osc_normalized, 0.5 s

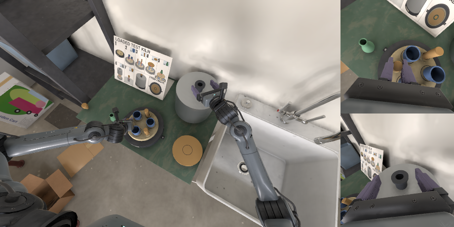R 656 5 285, 74 60 -32, 63 -78 0, 94. L 402 345 120, 55 23 -81, 39 -92 0, 24. Base. Head 20 66. Camera 216 20 860, 38 14 -91, 34 -94 0

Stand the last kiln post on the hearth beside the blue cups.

[0.000, 0.000, 0.000, 0.000, 0.000, 0.000, -1.00, -0.001, -0.002, 0.007, 0.000, 0.000, 0.000, 0.14, 0.000, 0.000, 0.000, 0.000, 0.000]
